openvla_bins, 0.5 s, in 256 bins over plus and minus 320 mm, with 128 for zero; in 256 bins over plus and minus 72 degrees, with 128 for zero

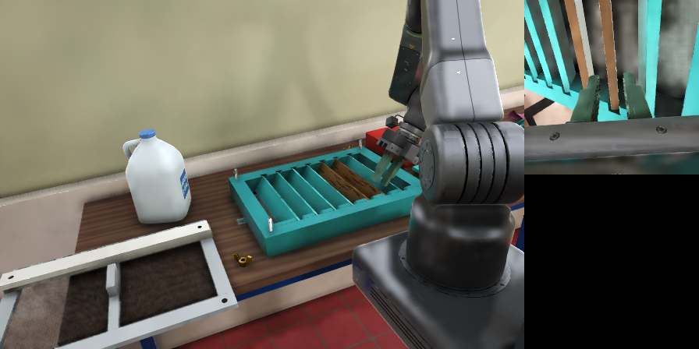R 307 12 942, -46 86 22, 82 33 47, 25. Base. Camera 533, -9 -89 -45

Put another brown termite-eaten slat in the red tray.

123 138 131 128 128 128 0 128 128 128
